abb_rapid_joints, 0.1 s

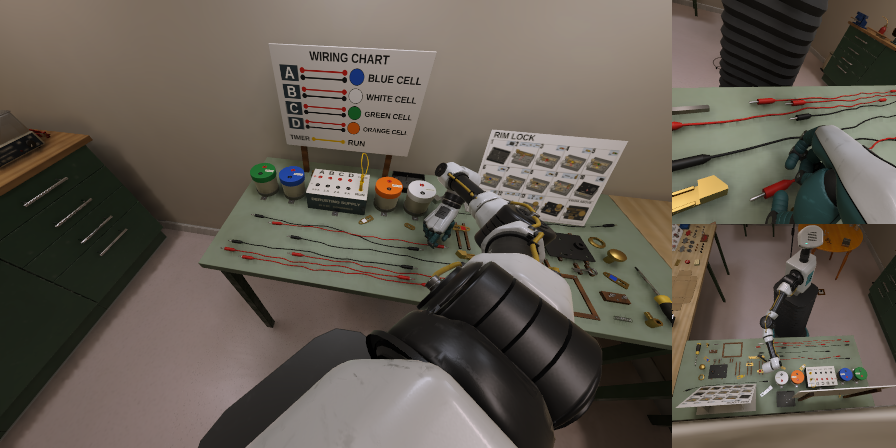R joints 3 64 53 93 -108 -114, 180 -603 19, -27 2 -96, 5 100 1, 15, tips 17 26 105, 18 67 106, 6 43 73, -10 40 65, -22 39 59. Torso joints 409. Base. Head -38 50. Camera 54 -55 657, 50 -39 -77, -61 -79 0
MoveAbsJ [3.3,64.2,53.3,92.7,-108.2,-113.9], vmax, fine, tool0;
g_MoveTo 14.5;
Set_thumb [17.0,25.9,105.4];
Set_index [17.7,67.4,106.2];
Set_middle [6.3,43.5,72.9];
Set_ring [-10.0,40.2,64.7];
Set_little [-21.7,39.3,58.8];
Set_torso [409.4];
Set_base [0.0,0.0,0.0];
Set_head [-37.9,49.9];

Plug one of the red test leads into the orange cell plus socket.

MoveAbsJ [7.1,61.0,49.3,87.0,-108.7,-116.3], vmax, fine, tool0;
g_MoveTo 20.7;
Set_thumb [16.7,22.0,106.3];
Set_index [16.9,71.7,107.4];
Set_middle [6.3,43.6,74.5];
Set_ring [-10.1,40.2,65.8];
Set_little [-21.5,39.3,60.0];
Set_base [-0.1,-0.1,0.0];
